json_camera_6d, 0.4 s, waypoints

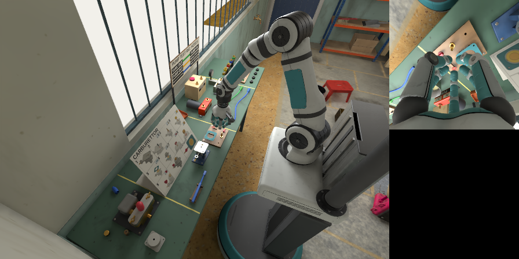R 150 -28 1155, 1 69 72, -88 -33 33, 24, tips 0 -20 147, 19 -6 147, 12 16 146, -12 16 147, -19 -6 147. Base. Camera 935, -1 -68 -73
{"arm": {"position": [0.150, -0.028, 1.155], "rotation": [-0.470, 0.641, -0.606, -0.882, -0.335, 0.331], "gripper": 0.024, "thumb": [0.000, -0.020, 0.147], "index": [0.019, -0.006, 0.147], "middle": [0.012, 0.016, 0.146], "ring": [-0.012, 0.016, 0.147], "little": [-0.019, -0.006, 0.147]}, "base": [0.000, 0.000, 0.000]}

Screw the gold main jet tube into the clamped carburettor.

{"arm": {"position": [0.154, -0.032, 1.159], "rotation": [-0.464, 0.647, -0.605, -0.886, -0.329, 0.327], "gripper": 0.024, "thumb": [0.000, -0.020, 0.147], "index": [0.018, -0.006, 0.147], "middle": [0.012, 0.016, 0.146], "ring": [-0.012, 0.017, 0.147], "little": [-0.019, -0.006, 0.147]}, "base": [0.000, 0.000, 0.000]}
